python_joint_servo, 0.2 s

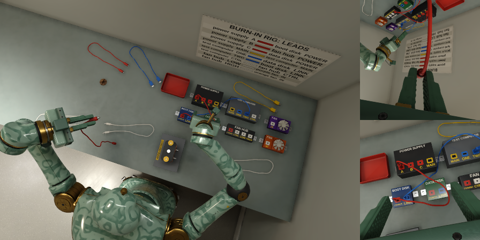R joints 120 38 -68 94 122 -128 98, 615 -207 273, 54 -1 -84, -1 -100 1, 90. L joints 135 40 -38 94 149 -126 -116, 432 166 511, 57 -62 -54, 77 63 9, 11. Torso joints 194. Base. Camera 385 -153 1272, 18 5 -98, 31 -95 1
right.servo_j([2.101, 0.660, -1.183, 1.645, 2.133, -2.240, 1.716])
right.gripper.move(0.090)
left.servo_j([2.359, 0.690, -0.663, 1.638, 2.595, -2.204, -2.028])
left.gripper.move(0.011)
torso.move(0.194)
base.move(0.000, 0.000, 0.000)

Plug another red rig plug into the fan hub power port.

left.gripper.move(0.000)
